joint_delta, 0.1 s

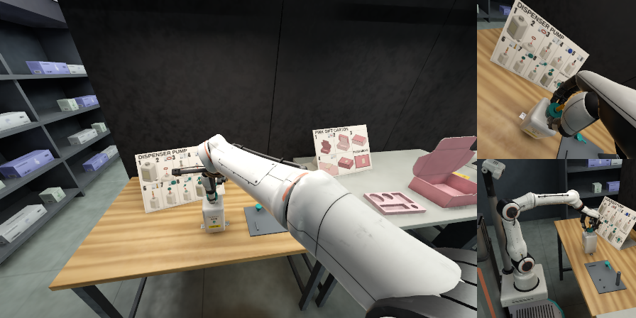R joints -22 -11 112 -29 51 13, 547 181 929, 2 1 -100, 100 8 2, 35, tips 20 39 176, 34 94 177, 8 97 178, -14 62 79, -31 59 72. Torso joints 280. Base. Camera 31 144 1374, 87 -13 -48, -14 -99 0

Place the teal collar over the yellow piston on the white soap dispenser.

R444523480329597732485t501515497i499492498m500489497r500500500l501500500 B500500500
